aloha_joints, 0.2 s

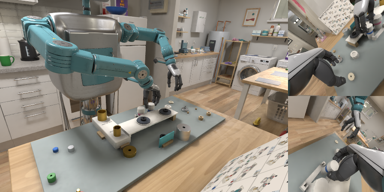R joints 82 8 -97 79 95 -43 -26, 430 108 90, 0 2 -100, -2 100 2, 41, tips 15 19 124, 24 75 125, 7 75 125. L joints 49 89 -66 129 51 -42 41, 397 342 122, 2 0 -100, -97 26 -2, 52, tips 15 -13 124, 24 -80 125, 6 -80 126. Torso joints 372. Base. Camera 898 -439 436, -63 67 -39, 71 70 5
[0.862, 1.551, -1.150, 2.252, 0.892, -0.736, 0.709, 0.54, 0.015, -0.013, 0.124, 0.024, -0.080, 0.125, 0.006, -0.080, 0.126, 1.431, 0.136, -1.701, 1.386, 1.663, -0.753, -0.452, 0.42, 0.015, 0.019, 0.124, 0.024, 0.075, 0.125, 0.007, 0.075, 0.125, 0.372, 0.000, 0.000, 0.000]

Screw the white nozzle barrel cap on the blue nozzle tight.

[0.862, 1.551, -1.150, 2.251, 0.893, -0.735, 0.708, 0.54, 0.016, -0.013, 0.125, 0.024, -0.080, 0.125, 0.006, -0.080, 0.126, 1.370, 0.038, -1.583, 1.148, 1.877, -1.013, -1.003, 0.42, 0.016, 0.020, 0.124, 0.024, 0.075, 0.125, 0.007, 0.075, 0.125, 0.372, 0.000, 0.000, 0.000]
